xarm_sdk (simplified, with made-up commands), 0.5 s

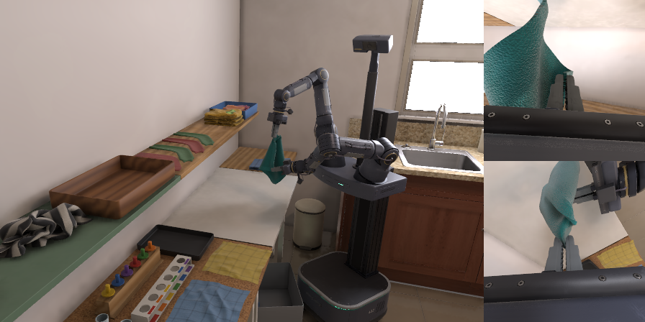R 380 -288 1151, 21 3 -98, -14 99 0, 4. L 384 -268 953, 42 -86 -30, 90 44 0, 3. Base. Camera 1532 1277 1670, -49 -81 -33, -86 51 1
right.set_servo_cartesian([380.1, -287.9, 1151.4, 179.9, 12.1, -171.8])
right.set_gripper_position(30)
left.set_servo_cartesian([384.4, -268.1, 953.2, -179.7, 72.7, 116.6])
left.set_gripper_position(23)
base.move(0.0, 0.0, 0.0)

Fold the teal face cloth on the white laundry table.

right.set_servo_cartesian([377.6, -294.4, 1151.4, 179.8, 13.2, -168.8])
right.set_gripper_position(0)
left.set_servo_cartesian([393.5, -255.2, 960.3, -180.5, 66.9, 112.3])
left.set_gripper_position(0)
base.move(0.0, -0.1, 0.0)
